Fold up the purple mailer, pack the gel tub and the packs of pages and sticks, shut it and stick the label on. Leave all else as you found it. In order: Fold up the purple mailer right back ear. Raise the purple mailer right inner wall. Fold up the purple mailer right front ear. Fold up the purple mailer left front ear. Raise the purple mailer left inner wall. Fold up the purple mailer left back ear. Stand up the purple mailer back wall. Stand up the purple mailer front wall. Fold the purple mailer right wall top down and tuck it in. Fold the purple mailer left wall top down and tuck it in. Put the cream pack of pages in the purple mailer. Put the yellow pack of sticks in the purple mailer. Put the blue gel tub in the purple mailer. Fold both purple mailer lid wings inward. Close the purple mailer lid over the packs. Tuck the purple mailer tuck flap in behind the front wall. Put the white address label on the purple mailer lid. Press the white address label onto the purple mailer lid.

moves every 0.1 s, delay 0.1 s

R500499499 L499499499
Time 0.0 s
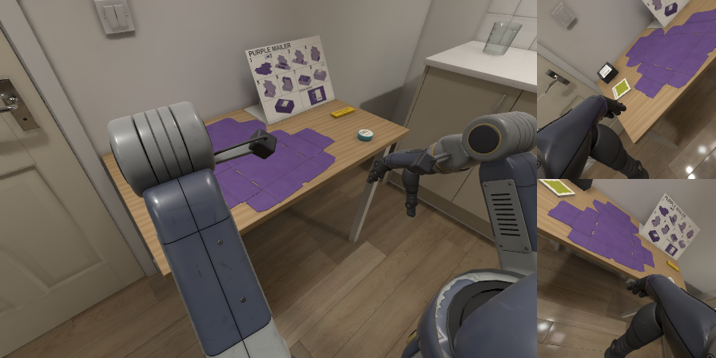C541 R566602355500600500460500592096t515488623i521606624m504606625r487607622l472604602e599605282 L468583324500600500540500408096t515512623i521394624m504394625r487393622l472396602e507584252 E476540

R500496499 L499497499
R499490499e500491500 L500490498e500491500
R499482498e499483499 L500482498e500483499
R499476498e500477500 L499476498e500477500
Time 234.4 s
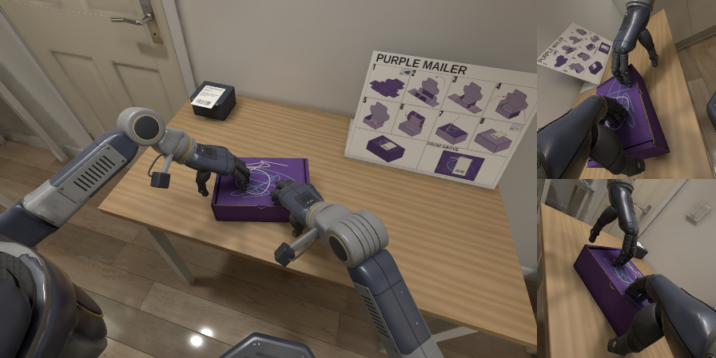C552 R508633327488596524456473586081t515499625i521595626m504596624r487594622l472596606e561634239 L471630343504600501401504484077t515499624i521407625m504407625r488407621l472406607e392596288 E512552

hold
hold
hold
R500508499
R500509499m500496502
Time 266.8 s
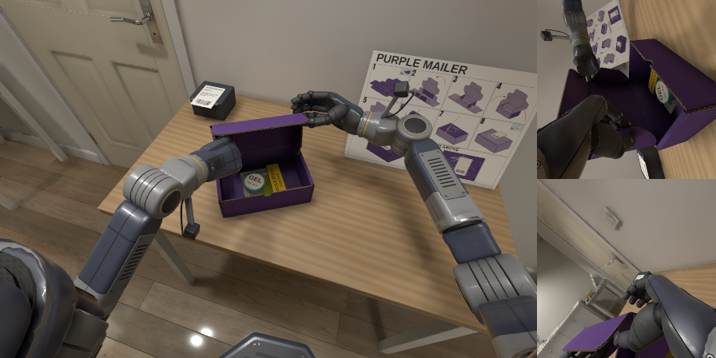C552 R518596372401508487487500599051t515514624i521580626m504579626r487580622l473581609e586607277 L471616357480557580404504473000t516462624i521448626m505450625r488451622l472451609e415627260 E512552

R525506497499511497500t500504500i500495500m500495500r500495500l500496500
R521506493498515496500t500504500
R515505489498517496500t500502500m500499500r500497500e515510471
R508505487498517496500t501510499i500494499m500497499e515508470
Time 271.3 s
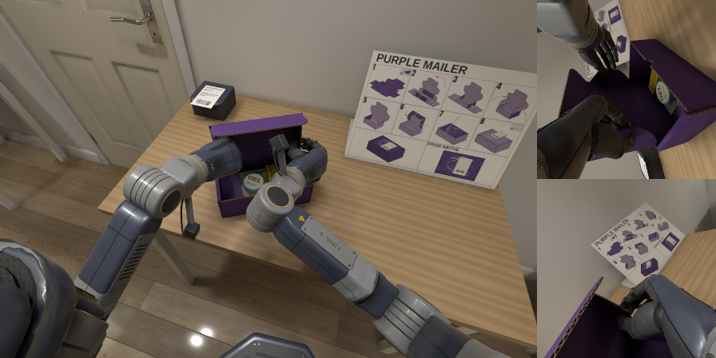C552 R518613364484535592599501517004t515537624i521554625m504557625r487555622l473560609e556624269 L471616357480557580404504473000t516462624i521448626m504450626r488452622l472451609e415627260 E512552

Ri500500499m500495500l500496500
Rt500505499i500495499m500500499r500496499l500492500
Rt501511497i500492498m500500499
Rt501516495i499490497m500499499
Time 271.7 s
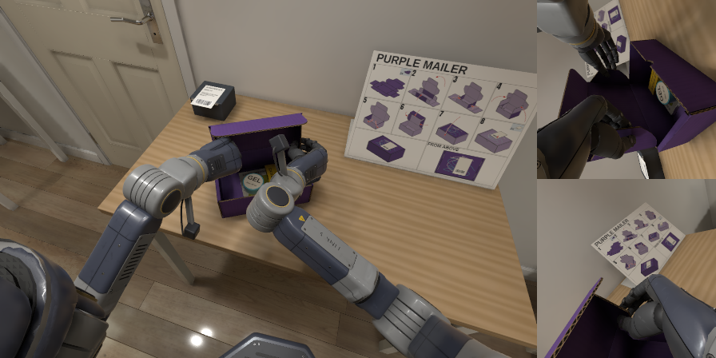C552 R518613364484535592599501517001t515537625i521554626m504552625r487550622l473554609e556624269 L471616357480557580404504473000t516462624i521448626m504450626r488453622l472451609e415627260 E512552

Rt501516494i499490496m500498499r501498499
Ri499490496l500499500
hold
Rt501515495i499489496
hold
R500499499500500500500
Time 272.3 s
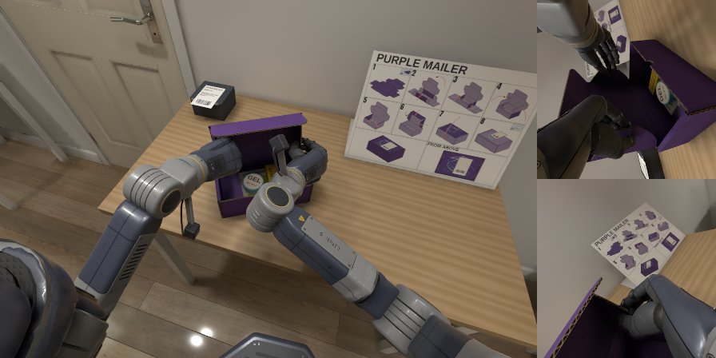C552 R518613364484535592599501517000t515539624i522553626m504552624r488549622l473549609e556624269 L471616357480557580404504473000t516462624i521448626m504450626r488453622l472451609e415627260 E512552

hold
hold
hold
R502496501497497498500 L497498500497505501500i499511495m500503498r500503498
R503494504494494497500 L494495501493511502500
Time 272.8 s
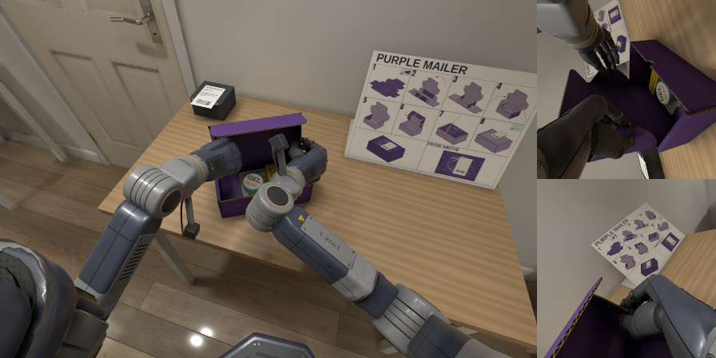C552 R518613364484536592599501517000t515539625i522553626m504552624r488549622l473549609e556624269 L471616357481558579404503474000t516462624i521448626m504450625r488453622l472451609e415627260 E512552

R504493506493492496500 L493494502491513502500
R505493507492490496500 L493494503491512501500
R507493506493487496500 L493494502493513501500
R509494505496484496500 L493495500494515501500
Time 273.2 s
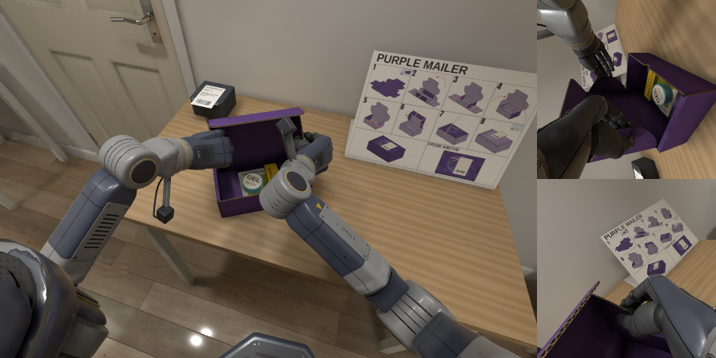C552 R520610367472549583594498533000t515539625i522552626m504552624r488549622l473549609e560623270 L468614358495568573400498495000t516461624i520448626m504450625r487453621l472451609e400614271 E512552

R510497504498483496500 L492497498496517502500
R510498503500482497500 L492498498499518502500
R509499503501482497500 L491498498500518502500t498482493i500513495
R509499504501482497500e519501489 L491499499499518503500
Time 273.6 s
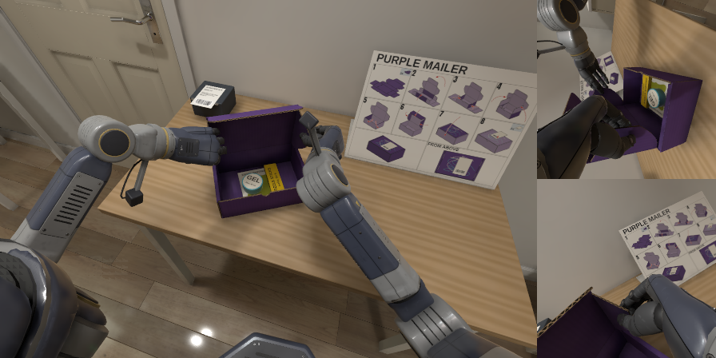C552 R522610369456551574584494554000t515539625i522552626m504552624r488549622l473549609e565625266 L465614358510570571402495518000t516461624i520447626m504450625r487453621l472451609e395608273 E512552

R509499505501482498500e521498493 L492498500499518503500
R509499505501482498500 L492498500500518503500
R508499505501482497500i498488495 L492499501500518503500
R507498506501482497500 L492499501499517503500
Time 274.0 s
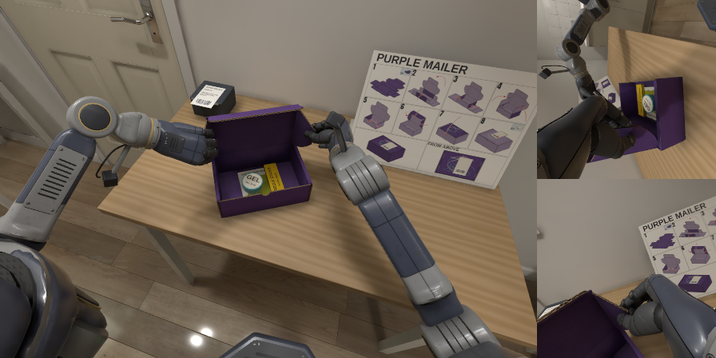C552 R525609371438553558563490577000t515539625i522553626m504552624r488549621l473549609e576623261 L461613358527572564412491547000t516461624i522447626m504450625r487453621l472451609e392602279 E512552

R507498506500484497500 L493498501499516503500
R506498505500487498500 L495498501500513502500
R503499501
R499499497500501501500 L501499498500498500500
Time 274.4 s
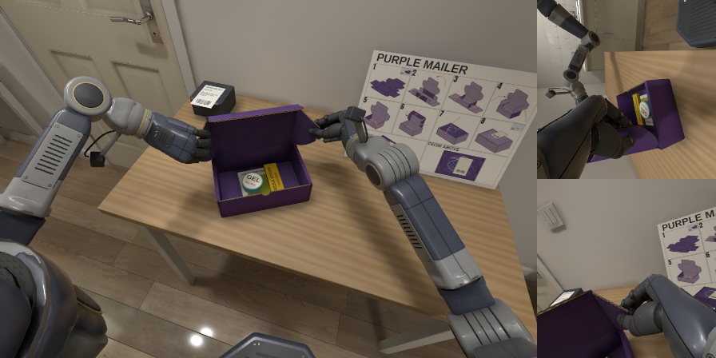C552 R527609373430555546548488587000t515539625i522552626m504552624r488549621l473549609e584619263 L459613358536573558423489562000t516461624i522447626m504450625r487453621l472451609e391598284 E512552

R496500494500509502500 L505499497500491499500e499503493
R495500492500514502500 L507500496500486498500e499507488
R494500491499516502500 L508500496501484498500e501511486
R493500491499518503500 L509500497501483498500e503512486
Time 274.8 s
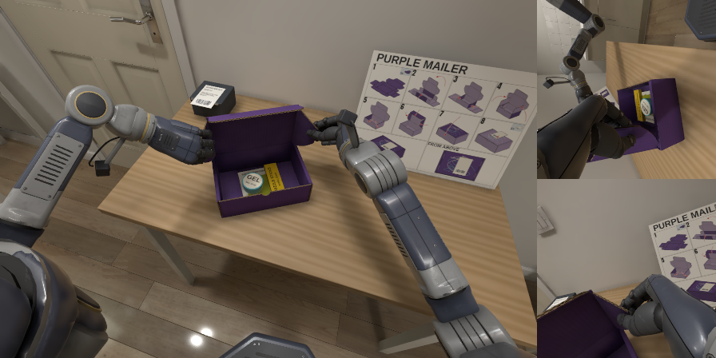C552 R526609371436553556560490579000t515539625i522553626m504552624r488549621l473549609e579622261 L460613358529572563414491550000t516461624i522448626m504450625r487453621l472451609e391600281 E512552

R493500492500519503500 L510500497501482497500e504511487
R493500493500518503500m500499500r500499500 L510500497501482497500e504511488
R492501493500517503500 L510500497502483497500e505511490
R493501493502517503500 L510500498503484498500
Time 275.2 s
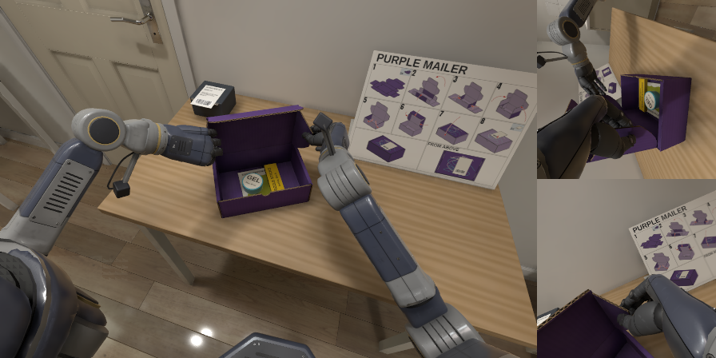C552 R523610369453551572581494558000t515539625i522552626m504552624r488549622l473549609e567625263 L464614358511570570402494521000t516461624i522448626m504450625r487453621l472451609e393606274 E512552

R494502492503515503500 L509501497504486498500
R495502492504512504500 L507502496505489498500
R497503493504508503500 L506502496505492499500
R499502494504505502500 L504502496505495500500
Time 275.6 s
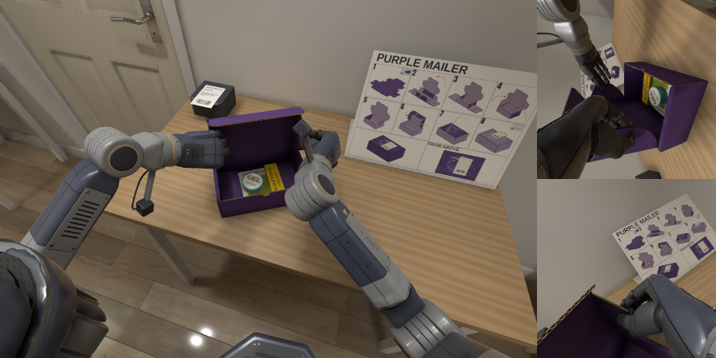C552 R521611367464546581590495542000t515539625i522552626m504552625r488549622l473549609e563626264 L467614357501566575400496505000t516461624i522448626m504450625r487453621l472451609e396611270 E512552

R499501496503503501500
R500500498 L501499498
L501499499
hold
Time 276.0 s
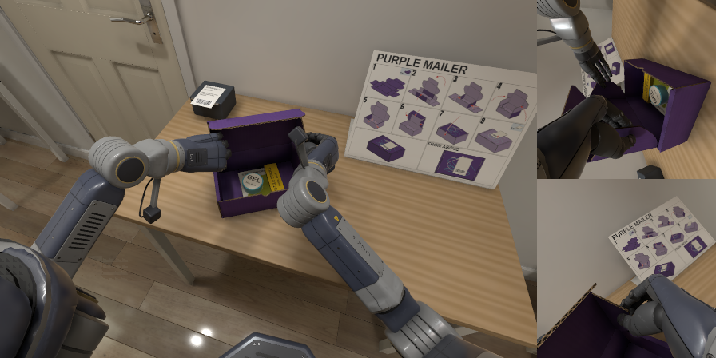C552 R521611366467543584592495539000t515539625i522552626m504552625r488549622l473549609e561627263 L467615357499563577400496502000t516461624i522448626m504450625r487453621l472451609e398614267 E512552

hold
Rt501508498i499493498
Rt500501500i500499500m500499500r500499500
Rt500499500i500501500m500501500r500502500l500502500
Rt500498500i500503500m500503500r500503500l500503500
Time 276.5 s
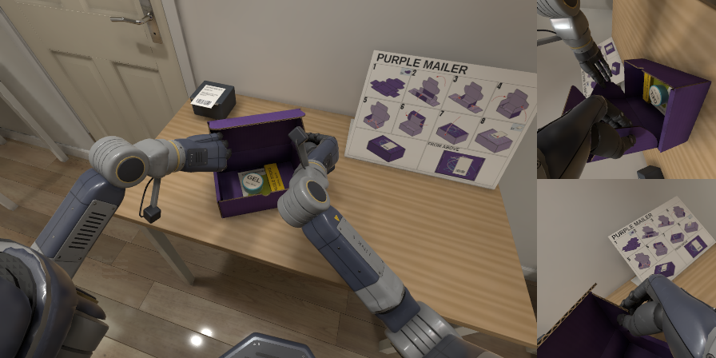C552 R521611366467543584592495539000t515538625i522553626m504552625r488549622l473549609e561627263 L467615357499563577400496502000t516461624i522448626m504450625r487453621l472451609e398614267 E512552

Rt500497499i500507501m500505500r500505500l500504500
Rt500494499i500511499m500508500r500511500l499510500
Rt500486499i501521498m500513500r500515500l499517500
Rt500489500i500515498m500513501r500511500
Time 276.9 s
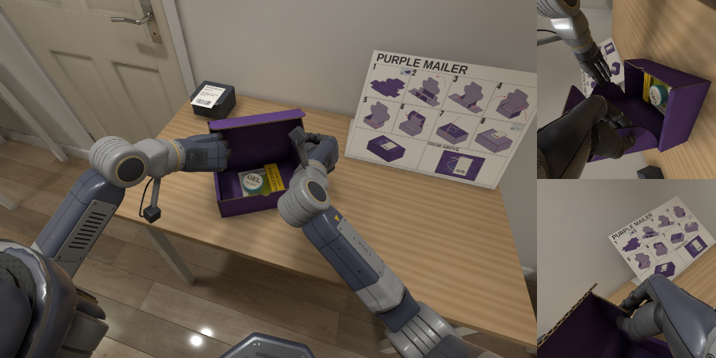C552 R521611366467543584592495539009t515534625i521557627m504558625r488555622l473555609e561627263 L467615357499563577400496502000t516461624i522448626m504450625r487453621l472451609e398614268 E512552

Rt500494500i500508500r500510500l500510500
Rl500506500 Lt497482492i497514494m500503499
hold
hold
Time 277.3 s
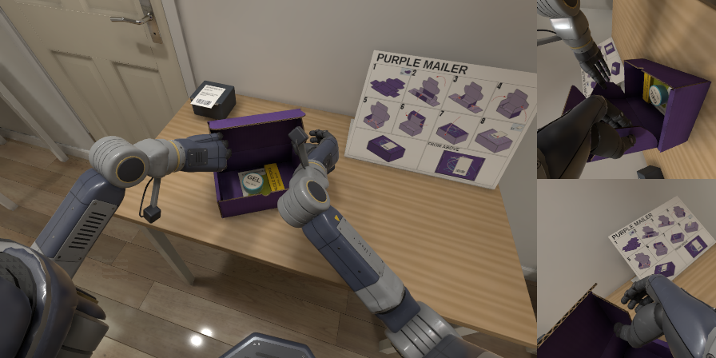C552 R521611366467543584592495539032t515523624i521571626m504570625r488570622l472571609e561627263 L467615357499563577400496502000t516461624i521448626m504450625r487453621l472451609e398614268 E512552

hold
hold
hold
L500499498500499500500
hold
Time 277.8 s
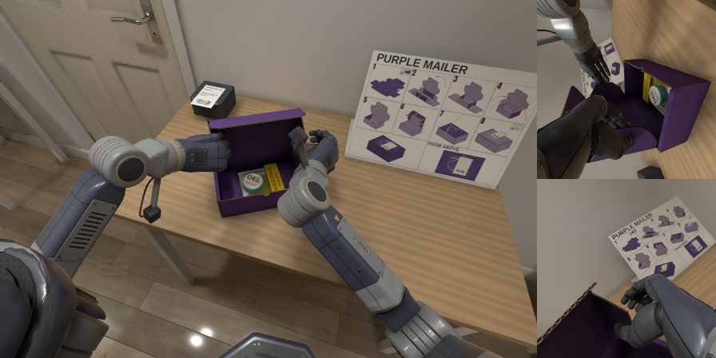C552 R521611366467543584592495539032t515523624i521571626m504570625r488571622l472573609e561627263 L467615357499563577400496502000t515461624i518448626m503450626r487453621l472451609e398614268 E512552

L501499499
hold
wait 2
R500499499500501501500t500506500i500494500m500495500r500494500l500495500 Li501515494
R499499498500503501500
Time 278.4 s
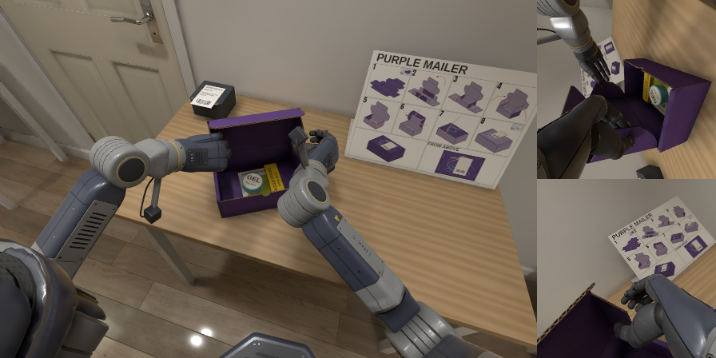C552 R521611366467543584592495539032t515523624i521570626m504570625r488571622l472573609e561627263 L467615357498564577400496501000t515461624i518448626m504450626r487453621l472451609e399614268 E512552

R498499498500504501500t500506500i500493500m500494500r500494500l500495500
R498499498500504501500t500505500i500493500m500494500r500494500l500495500
Ri500493500m500494500r500494500l500495500
Rt500504500i500493500m500494500r500494500l500495500
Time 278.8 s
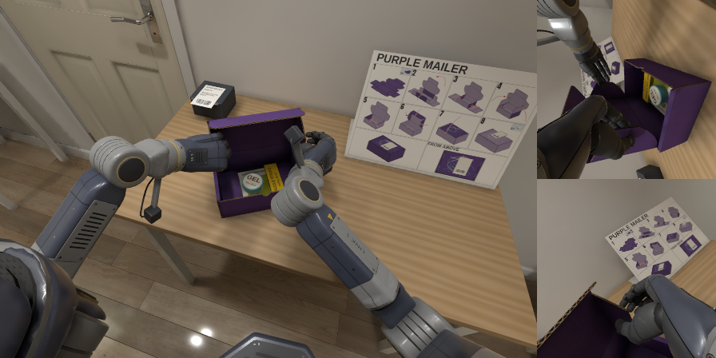C552 R520611366471543586594496534016t515531624i522561626m504562626r488562622l472565609e560626265 L467615357498564577400496501000t515461624i519448626m504450626r487453621l472451609e399614268 E512552

Rt500504500i499493500m500494500r500494500l500495500
Rt500505500i499493500m500494500r500494500l500495500
Rt499505500i500494499m500494500r500494500l500495500
Rt499505500m500495500l500495500
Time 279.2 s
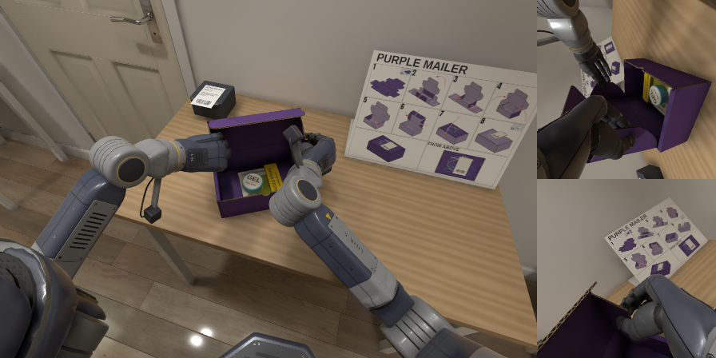C552 R520611366471543586594496534004t516535625i521554626m504555626r487555622l472560609e560626265 L467615357498564577400496501000t515461624i519448626m504450626r487453621l472451609e399614268 E512552

Rt500503499i500496499m500499499r500493499l500491500
Rt501508497i499493498m500499499
Rt501513495i499490496m501498498 L500499498500501501500
R501499500499499500500t501514495i499490496r500499500 L497498499499507502500
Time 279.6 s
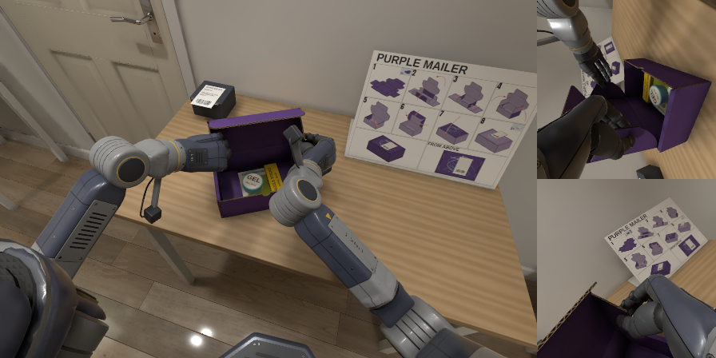C552 R520611366471543586594496534000t515537624i521552626m504552625r487547621l472550609e560626265 L467615357498564577400496501000t515461624i519448626m504450626r487453621l472451609e398614268 E512552

R502497502497497499500t501515495i499489496m500497499r501498499 L493497500497513502500
R505496505496492497500m500497499e510497502 L491496501496516502500
R508496506497486496500e515499497 L491496501495516502500
R510497506498483496500r500499500e517501492 L491496501496517502500t498482493r501502499
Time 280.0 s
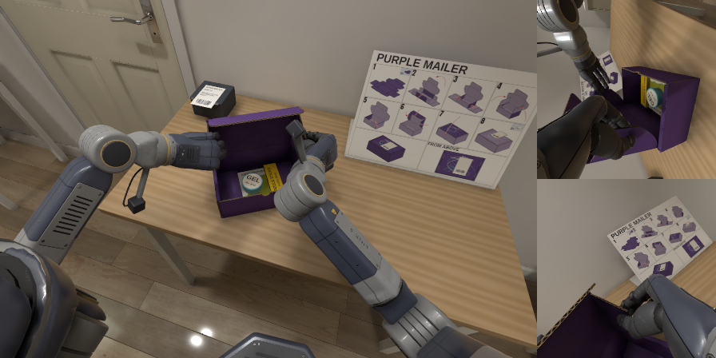C552 R521611367465548581591495542000t516538624i522551626m504551625r488547621l472549609e564625265 L464614357511567573402493521000t515461624i519448626m504450626r487453621l472451609e393606272 E512552

R510497506498483497500 L490496501497517503500
R509497506499483497500 L490497501498518503500
R509498506500483497500 L490498502499518503500
R509498506501483497500 L491498502499518503500e497485517
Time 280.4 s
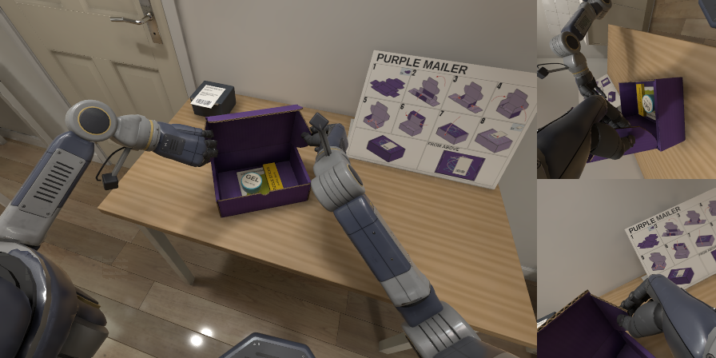C552 R524610370448552568576492564000t515537624i522551626m504551625r488547622l472549609e570625262 L460613358527571565412491546000t514461624i519448626m504450626r488453621l472451609e390600279 E512552

R509498507501483497500 L491498502499518503500e497483518
R508498508501482498500 L491498503500517503500r500501499e500484520
R508498508501482498500 L492498505500517503500e502485521
R507498508501482497500 L492498505499516503500e503485522
